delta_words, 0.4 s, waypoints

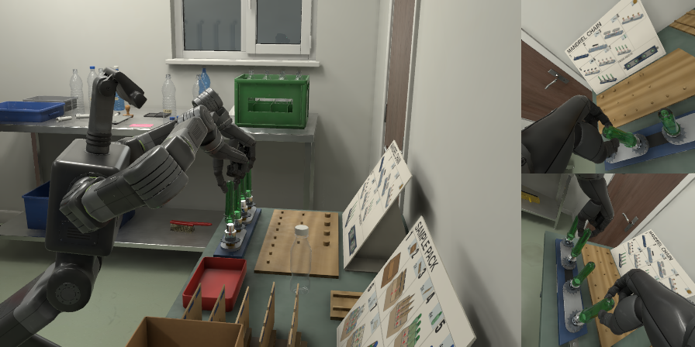R -80 428 1378, 4 100 4, 74 -6 67, 8, tips 15 32 124, 16 65 125, 7 45 62, -11 43 56, -22 42 50. L -51 430 1577, 0 100 0, -100 0 -5, 9, tips 16 -29 124, 16 -61 125, 6 -45 62, -10 -43 56, -22 -42 51. Base. Camera 1475, 0 27 96, 100 -1 0

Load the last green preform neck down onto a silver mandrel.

R right 2 down 7 close 8t501512497i502488497m500499501r500500500l500500500 L down 5 away 3 close 9t501487496i501513496m500500500r500500500l500500500 B500500500
